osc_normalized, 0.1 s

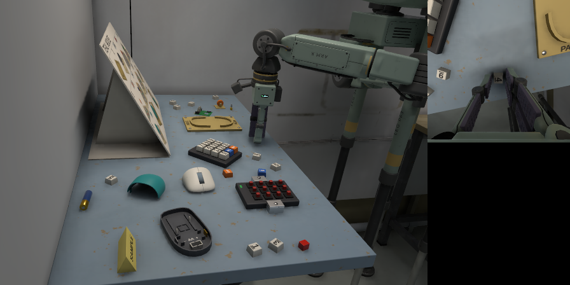R 574 178 26, 0 0 -100, -17 -99 0, 26. Base. Camera 843 1054 396, -15 -90 -41, -99 13 7

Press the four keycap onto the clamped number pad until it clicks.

[0.000, 0.000, 0.000, 0.000, 0.000, 0.000, 0.86, 0.000, 0.000, 0.000]
